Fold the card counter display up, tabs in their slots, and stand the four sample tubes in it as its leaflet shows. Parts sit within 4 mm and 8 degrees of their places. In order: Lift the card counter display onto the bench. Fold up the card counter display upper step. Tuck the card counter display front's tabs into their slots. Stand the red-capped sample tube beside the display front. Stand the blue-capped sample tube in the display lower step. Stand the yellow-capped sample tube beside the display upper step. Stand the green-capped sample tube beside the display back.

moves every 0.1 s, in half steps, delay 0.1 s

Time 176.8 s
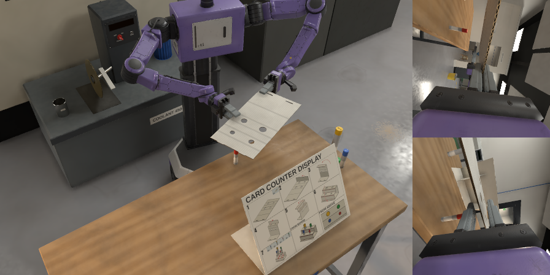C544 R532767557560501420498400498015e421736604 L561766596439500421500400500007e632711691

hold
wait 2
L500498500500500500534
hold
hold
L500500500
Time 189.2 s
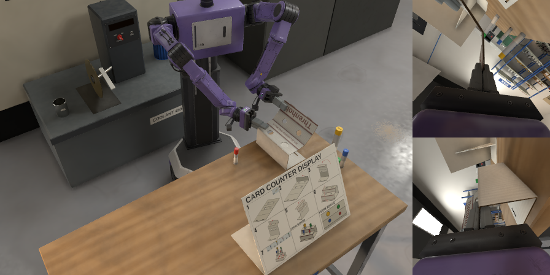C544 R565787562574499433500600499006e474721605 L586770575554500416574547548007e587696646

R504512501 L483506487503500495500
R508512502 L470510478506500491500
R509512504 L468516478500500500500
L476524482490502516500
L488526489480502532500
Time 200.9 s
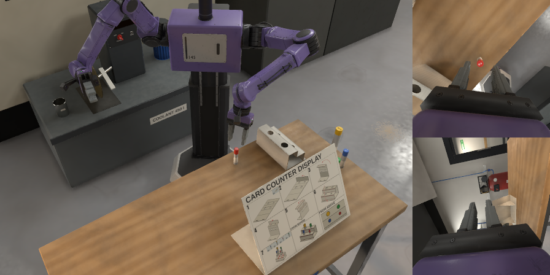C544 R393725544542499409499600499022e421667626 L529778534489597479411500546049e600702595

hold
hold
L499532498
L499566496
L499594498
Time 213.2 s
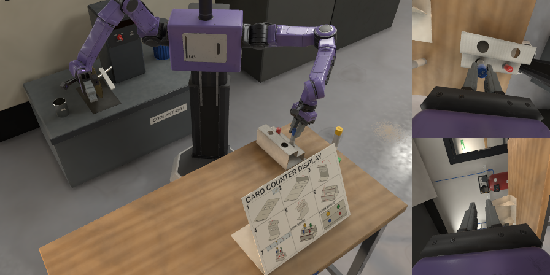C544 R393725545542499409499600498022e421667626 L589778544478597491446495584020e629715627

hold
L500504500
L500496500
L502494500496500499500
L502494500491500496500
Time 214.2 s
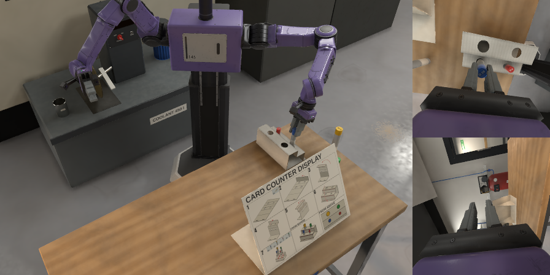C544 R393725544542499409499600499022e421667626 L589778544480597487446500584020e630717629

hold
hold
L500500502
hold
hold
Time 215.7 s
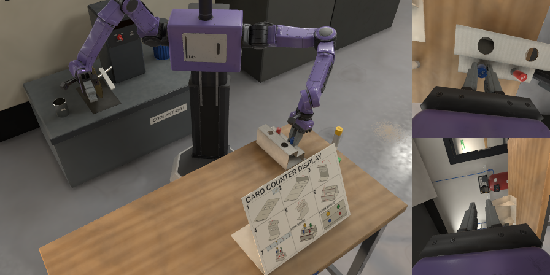C544 R393725544542499409499600499022e421667626 L589791544480597487446501584020e630718627

hold
hold
hold
L500490500
L500452500
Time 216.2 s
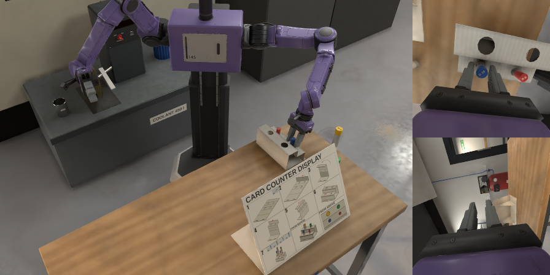C544 R393725544542499409499600499022e421667626 L589792543480597487446500584034e629718627

L506412501500500500524
L532400504498498501500
L562416509
L592444513499498504500
L610466513501498502500
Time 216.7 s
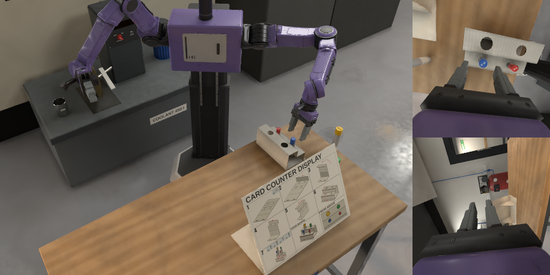C544 R393725544542499409499600499022e421667626 L595777544479597486445501584058e632720633

L620478514
L623480512
L623478510
L622478508
L622484506501502496500
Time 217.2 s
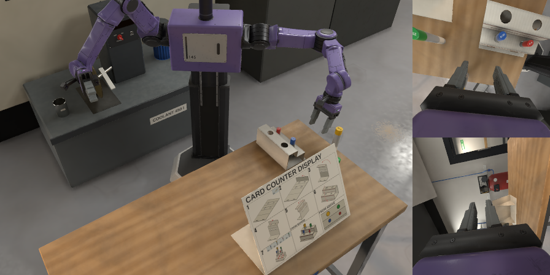C544 R393725544542499409499600499022e421667626 L618771546478597486445500583058e633725638

L614492504
L584498503
L547500502
hold
hold
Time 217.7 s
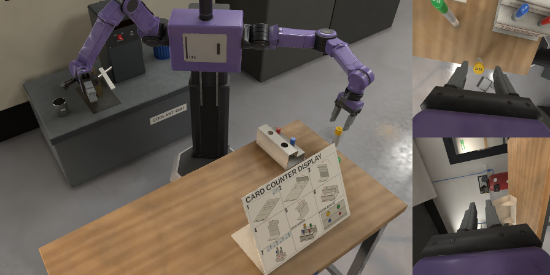C544 R393725544542499409499600499022e421667626 L635770547479597486446500584058e633724637

hold
hold
L500530500
L498558500
L498572500
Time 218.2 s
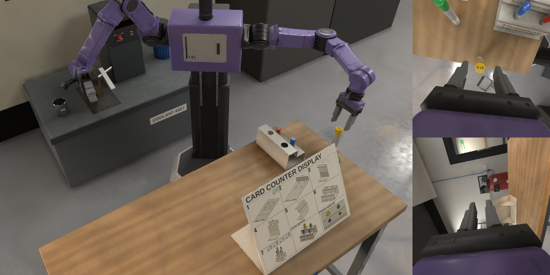C544 R393725544542499409499600499022e421667626 L636770547480597486446500584058e633724637

L498564500
L500542500
L500522500
hold
L500502502500500500460
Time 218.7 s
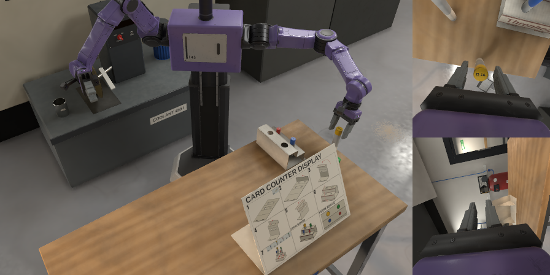C544 R393725544542499409499600499022e421667626 L635782547480597487446500584058e633725637

L500500500500500500460
L500500500500500500460
L500500500500500500473
L498494500500502500500
L490458498500512500500
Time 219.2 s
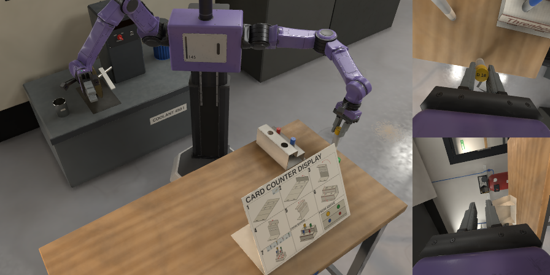C544 R393725544542499409499600499022e421667626 L635782547480597487446500584028e633725637

L479418495500522500500
L455390489500530500500
L433386487500532500500
L408400481500532500500
L392416477500532500500
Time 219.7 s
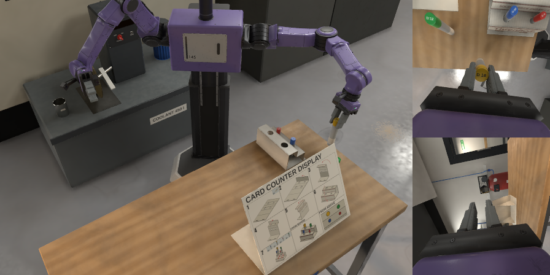C544 R393725544542499409499600499022e421667626 L627764545478597490461500592028e632719633

L380434476500530500500e481454460
L374448477500528500500
L370458478500526500500
L365466479500526500500
L363472480500526502500
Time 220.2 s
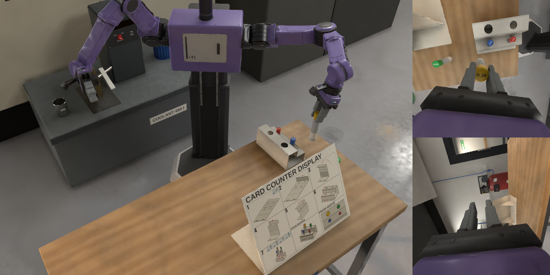C544 R393725544542499409499600499022e421667626 L602754540477597495480500598028e627709625

L365482480500524502500
L380500486500522502500
L402520490500518500500
L435522494
L468516498
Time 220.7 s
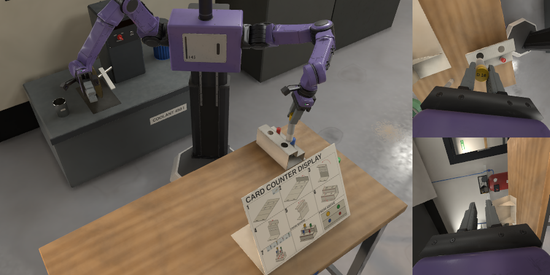C544 R393725544542499409499600499022e421667626 L579754537477597499495499600028e621704616

hold
hold
hold
hold
L500510500
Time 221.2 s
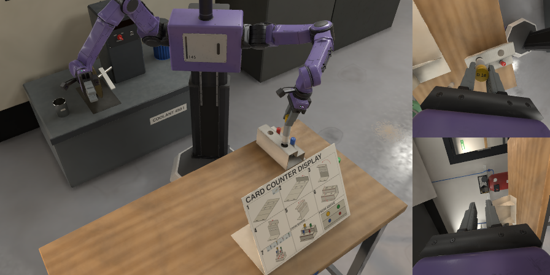C544 R393725544542499409499600499022e421667626 L578755537476597499495500600028e621704616

L500520498
L500528498
L500528498
L500520500
hold
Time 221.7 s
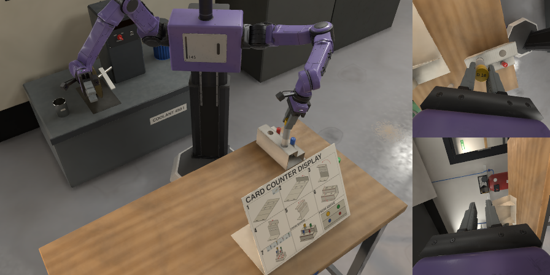C544 R393725544542499409499600499022e421667626 L578760537476597499495500600028e621705616

hold
hold
hold
L500536500
L500572500
L500606500
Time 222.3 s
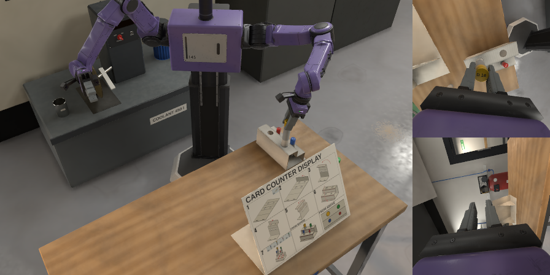C544 R393725544542499409499600499022e421667626 L578763537476597499495500600028e621707615

L500610500
L500588500
L500556502
L500526502
hold
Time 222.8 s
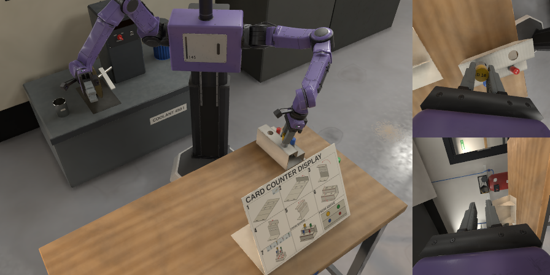C544 R393725544542499409499600499022e421667626 L578780536476597499495500600028e622711614

hold
hold
L500500500500500500514
hold
hold
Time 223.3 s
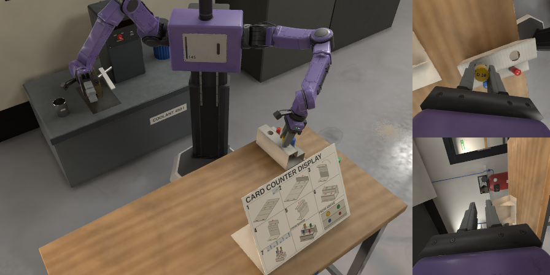C544 R393725544542499409499600499022e421667626 L578781536476597499495500600042e622712614

hold
L500494500
L500454500
L500414500500498500500
L505408497498486500500
L510428494500472500513
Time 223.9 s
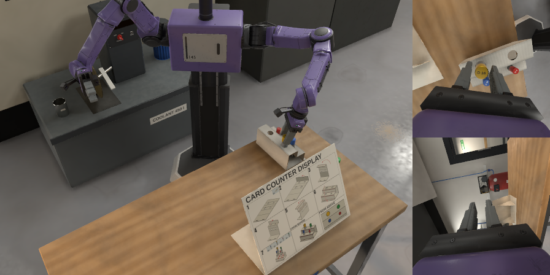C544 R393725544542499409499600499022e421667626 L578773536476597499494500600042e622709615

L520456486500460500500
L530472479500454500500
L542480471500452500500
L550484465500452500500
L559488461500452500500
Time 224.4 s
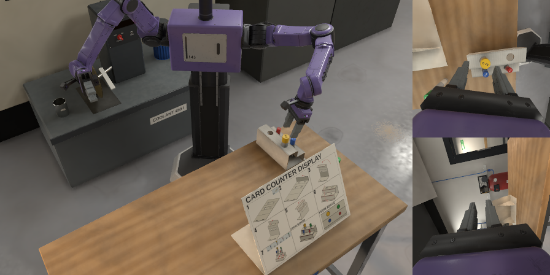C544 R393725544542499409499600499022e421667626 L583765533477597492467500595055e623708617

L565492456500452500500
L571498454500452500500
L576502451500452500500
L581504450500452500500
L581506448498452500500
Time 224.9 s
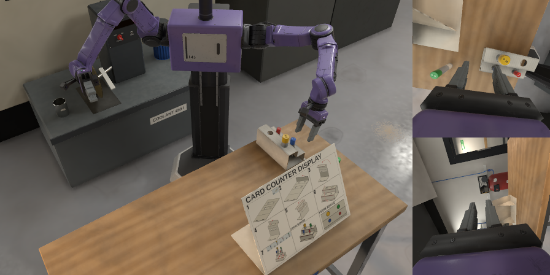C544 R393725544542499409499600499022e421667626 L595764525480597486441499581055e622708615

L581508450498452500500
L579512450499452498500
L576514451499452498500
L571518454500452498500
L566520459500452500500
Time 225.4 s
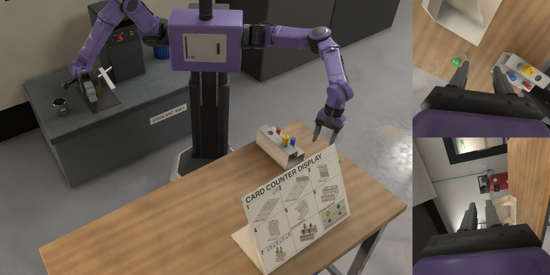C544 R393725544542499409499600499022e421667626 L612766514487597480416500554055e617709608

L559522463498452500500
L551526468498454500500
L544530472499458498500
L532526481499470498500
hold
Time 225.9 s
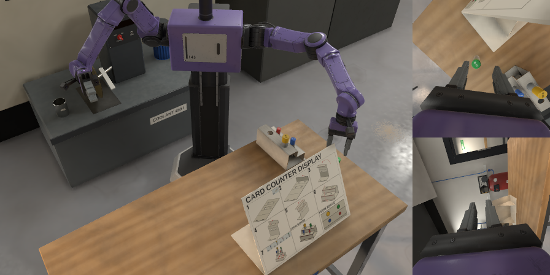C544 R393725544542499409499600499022e421667626 L623771507494597477403500526055e613712602

hold
hold
L500500500500500500500
hold
L498500500
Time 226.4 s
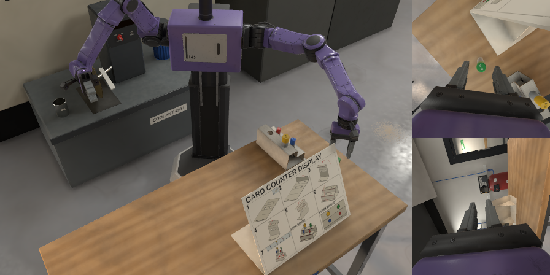C544 R393725544542499409499600499022e421667626 L625772506495597476402500521055e612712602

L498516500
L496544501
L496564501
L498568500
L498552500
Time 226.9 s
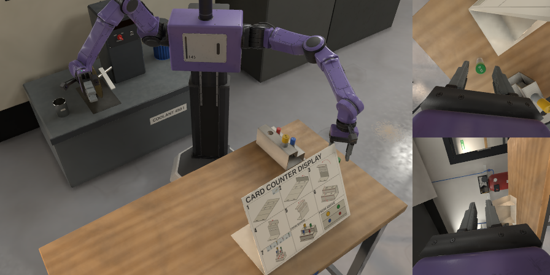C544 R393725544542499409499600499022e421667626 L624778506495597477402500521055e613714601

L500532500
hold
hold
L500500500500500500460
L500500500500500500460
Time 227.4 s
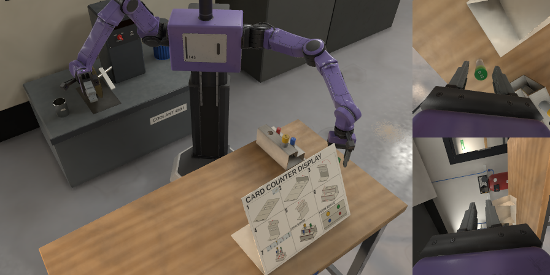C544 R393725544542499409499600499022e421667626 L624784506495597476402500521049e613717601

L500500500500500500467
hold
L497476505500508500500
L492432515500520500500
L480394532500532500500
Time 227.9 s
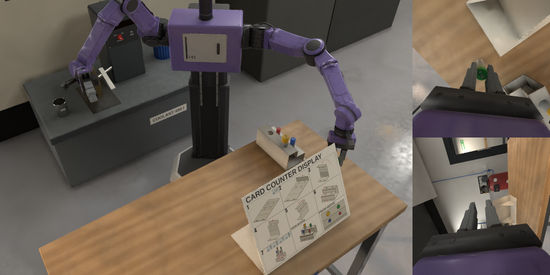C544 R393725544542499409499600499022e421667626 L624782507494597477403500525023e613716602

L465378557500538500500
L447386579500538500500
L432404596501536502500
L418422603501534502500
L407440607501530502500
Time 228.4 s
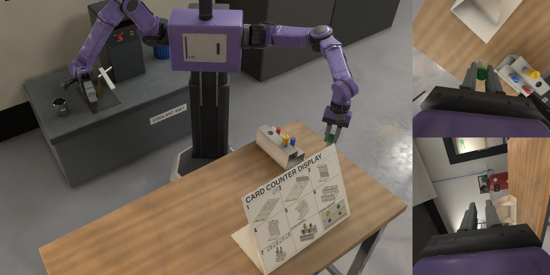C544 R393725544542499409499600499022e421667626 L614761521489597478412501548023e623708617

L398454604502526500500
L388464602502524500500
L381472598502522500500
L375480594502518500500
L373488588502516500500
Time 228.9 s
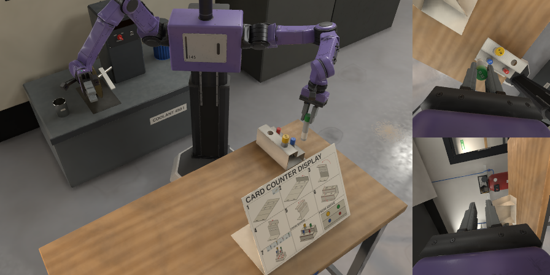C544 R393725544542499409499600499022e421667626 L593754541486597480421501561023e630712629

L368496582502514500500
L373508571501512502500
L384526558500510502500
L414532540
L449524524
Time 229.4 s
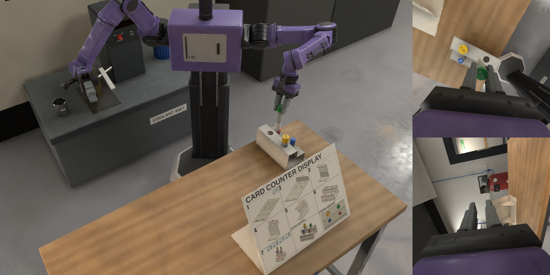C544 R393725544542499409499600499022e421667626 L569756554484597482426501567023e630712630

hold
hold
L498500501
hold
L498502500
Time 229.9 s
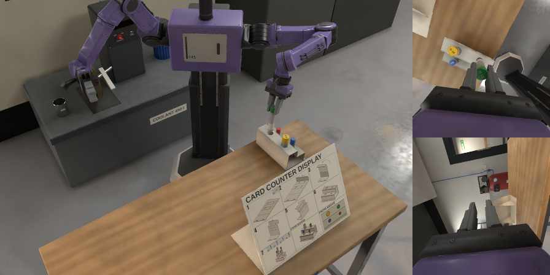C544 R393725544542499409499600499022e421667626 L566757555484597482426500567023e629712629

L500510500
L502520500
L502528500
L502528500
L500520500
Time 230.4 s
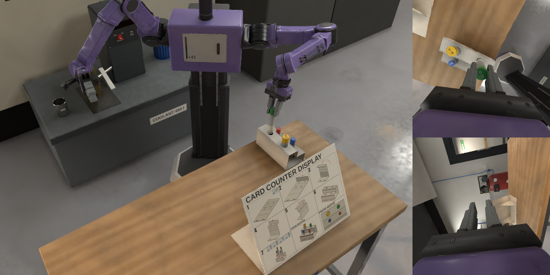C544 R393725544542499409499600499022e421667626 L566761555484597482426500567023e630713629

hold
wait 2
L500500500
hold
L500520500
L500556500
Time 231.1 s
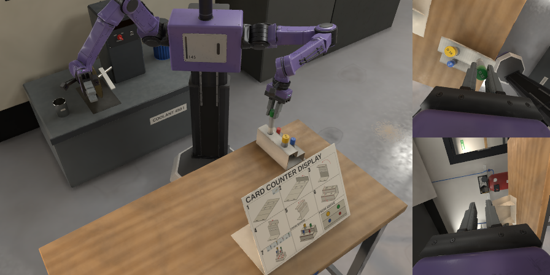C544 R393725544542499409499600499022e421667626 L566763555484597482426500567023e630714629

L500590500
L500610500
L500602502
L500572502500500500500
L500540502
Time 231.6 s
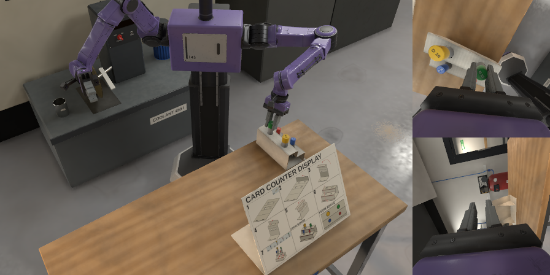C544 R393725544542499409499600499022e421667626 L566781555484597482426500567023e630717628

L500516502
L500506502
hold
hold
hold
L500500500500500500514
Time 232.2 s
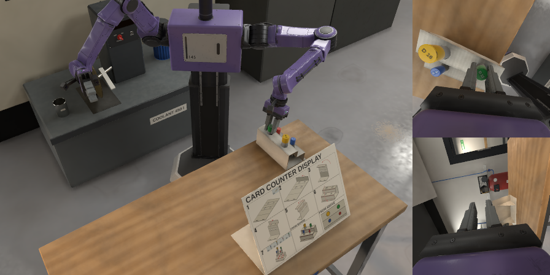C544 R393725544542499409499600499022e421667626 L566784555484597482426500567023e630717628

hold
hold
hold
L500492500
L500454500
L500410502
